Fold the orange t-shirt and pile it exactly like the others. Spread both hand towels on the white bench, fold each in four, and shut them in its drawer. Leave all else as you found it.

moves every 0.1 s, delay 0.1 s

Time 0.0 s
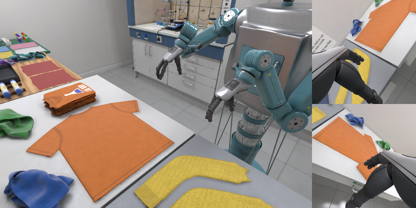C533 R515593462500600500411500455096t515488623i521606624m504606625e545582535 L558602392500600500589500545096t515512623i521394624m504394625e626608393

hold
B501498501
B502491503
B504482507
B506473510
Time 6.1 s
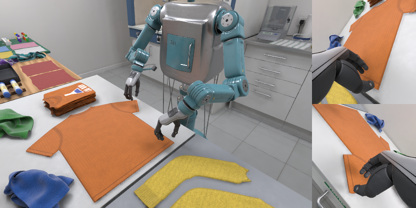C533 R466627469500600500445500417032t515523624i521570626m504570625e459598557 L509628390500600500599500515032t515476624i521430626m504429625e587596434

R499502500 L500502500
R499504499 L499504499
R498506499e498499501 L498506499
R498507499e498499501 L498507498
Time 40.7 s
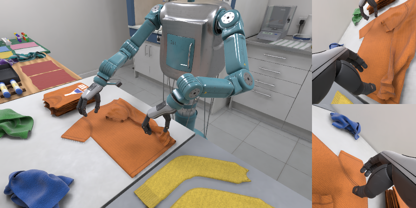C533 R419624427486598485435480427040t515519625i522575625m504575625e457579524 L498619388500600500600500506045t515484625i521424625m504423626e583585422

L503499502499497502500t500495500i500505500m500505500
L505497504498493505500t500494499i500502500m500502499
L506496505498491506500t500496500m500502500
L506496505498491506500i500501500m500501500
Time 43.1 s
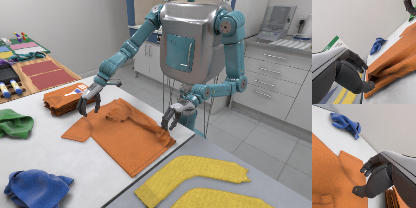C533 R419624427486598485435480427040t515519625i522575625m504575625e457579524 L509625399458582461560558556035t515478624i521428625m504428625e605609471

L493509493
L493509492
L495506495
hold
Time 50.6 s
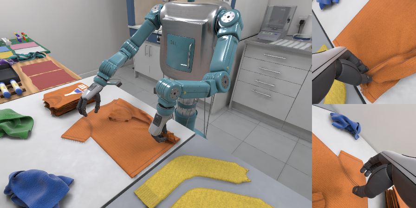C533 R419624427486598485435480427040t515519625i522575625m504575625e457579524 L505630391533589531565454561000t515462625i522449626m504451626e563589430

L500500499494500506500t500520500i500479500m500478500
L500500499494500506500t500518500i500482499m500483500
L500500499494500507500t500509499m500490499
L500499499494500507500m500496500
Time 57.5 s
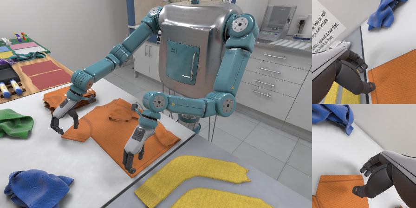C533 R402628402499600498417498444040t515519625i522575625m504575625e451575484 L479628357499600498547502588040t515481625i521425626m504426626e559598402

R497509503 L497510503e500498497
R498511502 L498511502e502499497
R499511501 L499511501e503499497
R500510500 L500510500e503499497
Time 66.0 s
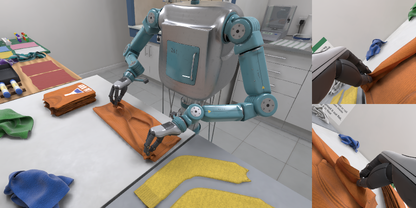C533 R446623446472588462447453429000t514539626i521552626m503551625e456592554 L489629370451581468568559544000t515464625i523449626m505449626e602601405

R491496491 L497499497
R495498494 L498500498
R497500498 L499500499
R501504501 L500501500
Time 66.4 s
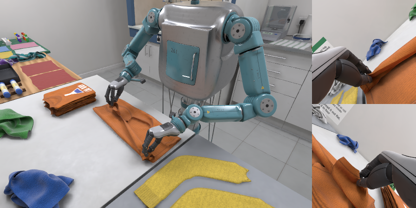C533 R443622442472588462447453429000t514539626i521552626m503551625e454592551 L488629369451581468568559544000t515464625i523449626m505449626e601601404

R503507503 L501502500
R505510505 L501503500
R506510506 L501503501
R506511506e503500505 L501503502
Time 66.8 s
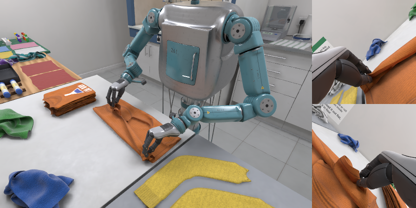C533 R444625444472588462447453429000t514539626i521552626m503551625e456593552 L488630369451581468568559544000t515464625i523449626m505449626e601601404

R506509505 L501502501
R503506503 L501501500
hold
hold
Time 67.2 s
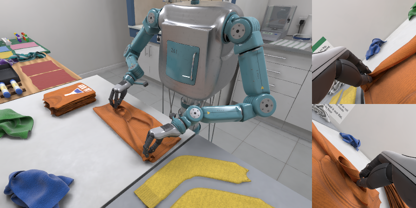C533 R446628446472588462447453429000t514539626i521552626m503551625e457593553 L489630369451581468568559544000t515464625i523449626m505449626e601602405

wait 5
R497492497502501499500
R494484494503502498500
R492480491503502497500
R492481491504502497500
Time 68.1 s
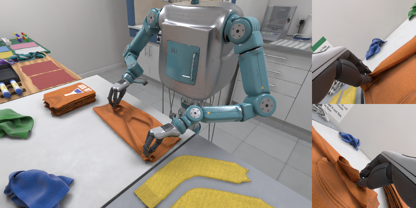C533 R445625444473589464446455429000t514539626i521552626m503551625e455593551 L489630369451581468568559544000t515464625i523449626m505449626e601602405

R492482490504502497500
R491482489504502497500
R490483488504502497500
R489485488504503497500
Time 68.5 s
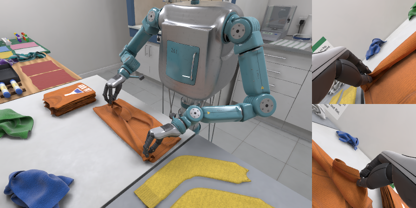C533 R441617441476592470442461429000t514539626i521552626m503551625e451592544 L489630369451581468568559544000t515464625i523449626m505449626e601602405

R488488487504503497500
R487490486504503497500
R484493482503503496500e491494476
R481494479503503496500
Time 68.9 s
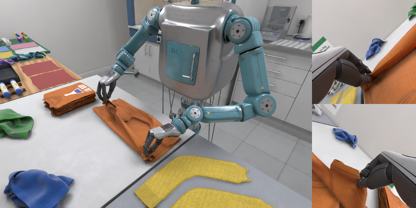C533 R436612435479595476437468429000t514539626i521552626m503551625e448591535 L489630369451581468568559544000t515464625i523449626m505449626e601602405

R479495477504503497500
R478495475504503497500
R479496476504503496500
R481497479503503496500
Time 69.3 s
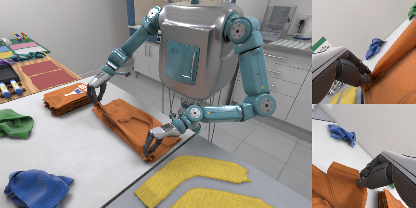C533 R428610426483597483433476430000t514539626i521552626m503551625e444588523 L489630369451581468568559544000t515464625i523449626m505449626e601602405

R489498487502502498500
R497499496500501500500
R506501508498499503500
R513503517496498504500
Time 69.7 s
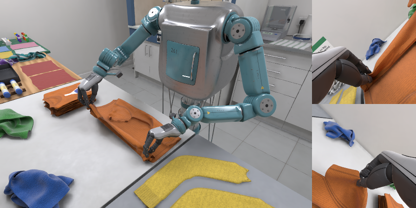C533 R423609420486598486430480432000t514539626i521552626m503551625e444586515 L489630369451581468568559544000t515464625i523449626m505449626e601602405

R520503524495497505500
R522504526495496505500e504506535
R522505526495497504500e504504534
R520506523495497504500
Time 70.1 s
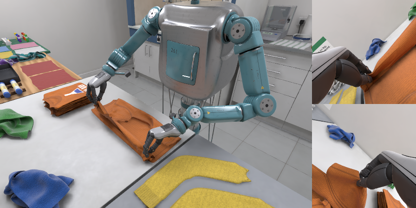C533 R430610429480596479434471430000t514539626i521552626m503551625e445589527 L489630369451581468568559544000t515464625i523449626m505449626e601602405

R518507520496497504500
R515508517496497504500
R513510515496497503500
R512512513496497503500
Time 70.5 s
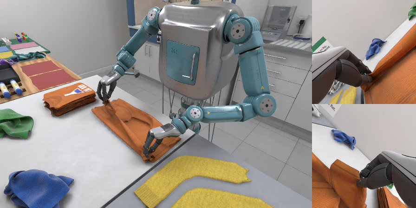C533 R437613437476593472439463430000t514539626i521552626m503551625e448591539 L489630369451581468568559544000t515464625i523449626m505449626e601602405

R511514512496498503500
R510516512496498503500
R510517512497498503500
R509517511497498503500
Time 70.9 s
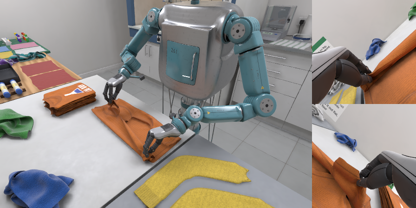C533 R442618442473590465443456430000t514539626i521552626m503551625e453592548 L489630369451581468568559544000t515464625i523449626m505449626e601602405

R508518509497498503500
R507517508497498502500
R505511505498498501500
R502504502
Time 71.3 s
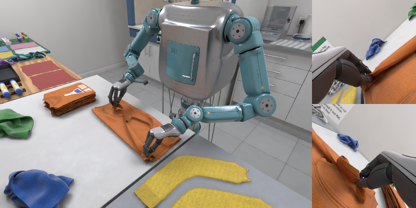C533 R446626446470587461447451431000t514539626i521552626m503551625e458593555 L489630369451581468568559544000t515464625i523449626m505449626e601602405

hold
hold
hold
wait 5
R500499500503501498500t502512496i500493497m501498499 L499500500502499497500t501487496i498507497m500502498
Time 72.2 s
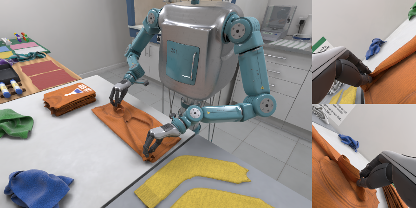C533 R446627447471587460448450430000t514539626i521552626m503551625e458593555 L489630369451581468568559544000t515464625i523449626m505449626e601602405

R500499499506501496500t501500498i500503500m501508500e491497492 L499499500505499493500t500498498i499496500m499493500
R499499499507501495500t501486499i500517500m501517500 L499498499506499491500t500512499i500483501m499483500
R499499499507501495500t501480499i500522500m500521500 L500498499506499490500t500518499i499482499m500480500
R501499500508501494500t500481500i500519499 L500498500507499490500t500517500i499481499
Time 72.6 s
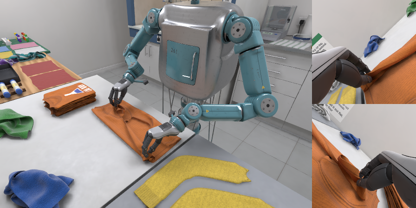C533 R446626447474590466445457428005t515537624i521556626m504558625e456592553 L489630369458586472572551548006t515464624i522444626m504442625e600599400

R502499500508501494500t500490500m500509500 L500498500507499490500m500491500
R502499500508501493500 L500499500507499490500m500496500
R502499500508501493500i500501500 L501499501508499489500t500501500
R502499500509501493500 L501499501508499489500
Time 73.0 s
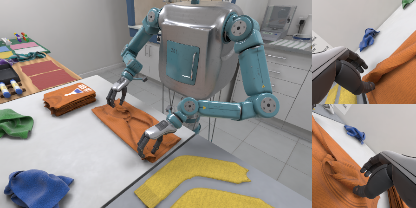C533 R447626447482596477441471425040t515519624i521574625m504574625e453592549 L489630370472594480577535554039t515481624i521426625m504426626e595596394

R502500500509502493500 L501499501508498489500
R503500500509502493500 L502500502509498488500
R504500501509502492500 L503501502510498488500
R505501502510503492500 L504501503510497487500
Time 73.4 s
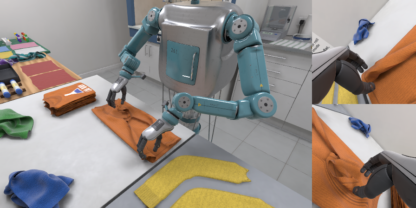C533 R448626448492599489437487423040t515519624i521575625m504574625e451592543 L491630371488599491580515558040t515481624i521425625m504426626e589593389

R506501504510503492500 L505500504509497487500
R508501505507503494500 L507500505507498490500e490494493
R509501507505503496500e499500496 L508500508505498494500
R512501509503502498500 L511500510503497496500
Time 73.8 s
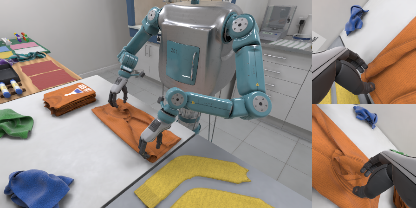C533 R451627450502600502433503426040t515519624i521575625m504574625e450592537 L493630373505600504578493562040t515481624i521425625m504426626e583591387

R514500511502502499500 L513500512503497497500
R515501513501503499500 L514500512502497498500
R515501513501503499500 L514500512502498498500
R514501512501503499500 L514501512502498498500
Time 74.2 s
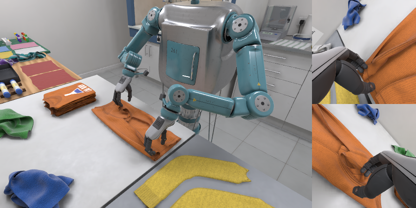C533 R457627454505600505431507428040t515519624i521575625m504574625e451593538 L499630378509599508575487565040t515481624i521425625m504426626e585591387

R512500510501502498500 L512500511502497498500
R509500507501502499500 L510500509501497498500
R505500505501502499500 L508499507501498498500
R503499503500501500500 L506498506
